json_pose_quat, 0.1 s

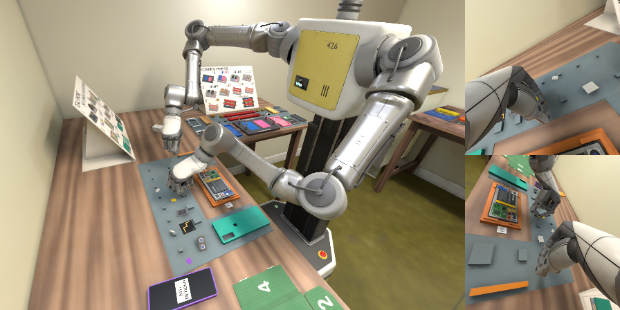R 546 -239 53, 0 0 -100, 50 87 0, 0, tips 19 44 122, 20 57 123, 7 47 73, -11 45 65. L 588 -56 20, 3 -14 -99, -100 -8 -2, 0, tips 18 -38 122, 19 -61 124, 7 -47 75, -11 -44 66. Base. Camera 744 495 528, -45 -71 -54, -86 50 7
{"right": {"position": [0.546, -0.239, 0.053], "rotation": [0.001, -0.259, -0.966, -0.001], "gripper": 0.000, "thumb": [0.019, 0.044, 0.122], "index": [0.020, 0.057, 0.123], "middle": [0.007, 0.047, 0.073], "ring": [-0.011, 0.045, 0.065]}, "left": {"position": [0.588, -0.056, 0.020], "rotation": [0.040, 0.733, -0.676, 0.059], "gripper": 0.000, "thumb": [0.018, -0.038, 0.122], "index": [0.019, -0.061, 0.124], "middle": [0.007, -0.047, 0.075], "ring": [-0.011, -0.044, 0.066]}, "base": [0.000, 0.000, 0.000]}

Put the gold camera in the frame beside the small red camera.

{"right": {"thumb": [0.019, 0.046, 0.122], "index": [0.020, 0.055, 0.122]}, "left": {"position": [0.566, -0.065, 0.036], "rotation": [0.040, 0.736, -0.674, 0.058], "thumb": [0.018, -0.041, 0.121], "index": [0.019, -0.058, 0.122], "ring": [-0.011, -0.044, 0.067]}}
